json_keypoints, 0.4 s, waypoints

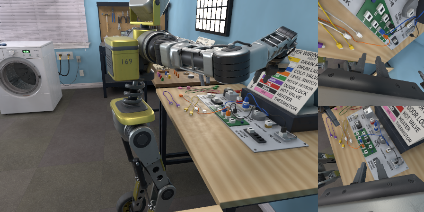R 415 -321 274, 26 52 -81, 90 -44 0, 28. L 390 20 169, -13 -59 -80, 33 -78 52, 28. Base. Camera -287 -957 515, 35 85 -39, 92 -38 0
{"right": {"points": [384.4, -383.6, 371.4, 393.5, -310.5, 273.7, 436.6, -331.4, 273.7]}, "left": {"points": [405.6, 90.9, 264.3, 398.1, 1.4, 181.1, 382.2, 39.1, 155.9]}, "base": [0.0, 0.0, 0.000]}

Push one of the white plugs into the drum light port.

{"right": {"points": [384.5, -383.5, 371.5, 393.6, -310.4, 273.7, 436.7, -331.4, 273.8]}, "left": {"points": [388.1, 141.6, 233.0, 390.6, 49.1, 153.0, 350.5, 71.9, 139.7]}}
